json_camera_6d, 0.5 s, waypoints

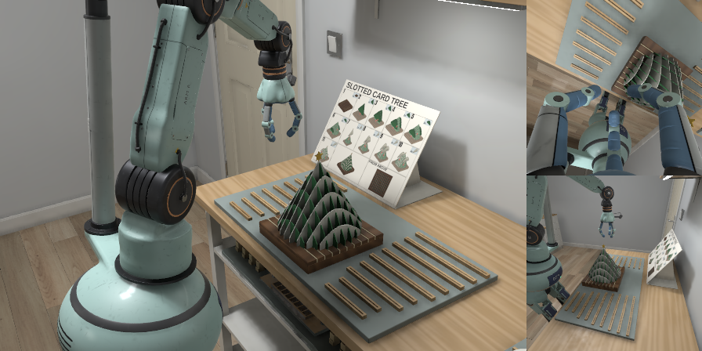R 38 -113 1456, 6 90 43, 50 35 -79, 45, tips 0 -30 146, 26 15 146, -26 15 147. Base. Camera 797, -5 -90 -43
{"arm": {"position": [0.038, -0.113, 1.456], "rotation": [0.864, -0.265, 0.428, 0.500, 0.346, -0.794], "gripper": 0.045, "thumb": [0.000, -0.030, 0.146], "index": [0.026, 0.015, 0.146], "middle": [-0.026, 0.015, 0.147]}, "base": [0.000, 0.000, 0.000]}

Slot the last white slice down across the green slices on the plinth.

{"done": true}
